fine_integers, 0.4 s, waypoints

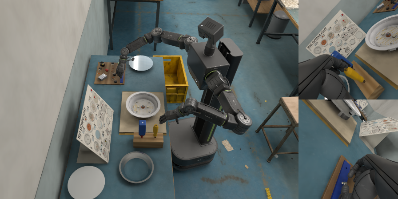R 572 -346 9, 15 2 -99, 39 92 7, 9, tips 14 24 91, 14 55 92, 5 37 62, -9 34 55, -18 33 50. L 418 332 224, 0 0 -100, -91 42 0, 81, tips 13 10 103, 18 -89 104, 3 -90 105, -11 -90 102, -24 -88 86. Base. Camera 847 1167 1410, -22 -64 -74, -96 28 5
57162,-34612,911,6025,29369,686,891,1447,2425,9084,1449,5468,9174,512,3684,6230,-859,3372,5536,-1811,3284,5013,41805,33150,22441,16843,-26501,-13,8060,1264,1043,10327,1774,-8907,10424,334,-8958,10524,-1054,-9008,10211,-2367,-8790,8573,0,0,0

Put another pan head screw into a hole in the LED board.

57311,-34437,287,7667,30749,1238,872,1456,2430,9087,1441,5429,9168,477,3692,6179,-866,3377,5477,-1765,3293,4992,41815,33159,22428,16837,-26497,-2,8060,1263,1037,10329,1774,-8906,10425,334,-8955,10524,-1054,-9010,10210,-2366,-8788,8574,-7,2,1
